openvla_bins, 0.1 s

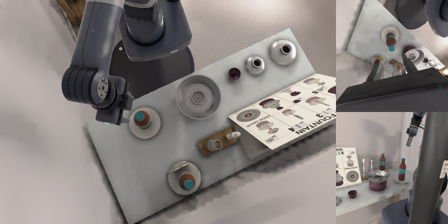R -115 -9 700, 20 19 96, 17 -97 16, 56. Camera 1871, 0 -15 -99

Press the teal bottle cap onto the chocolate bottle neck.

done
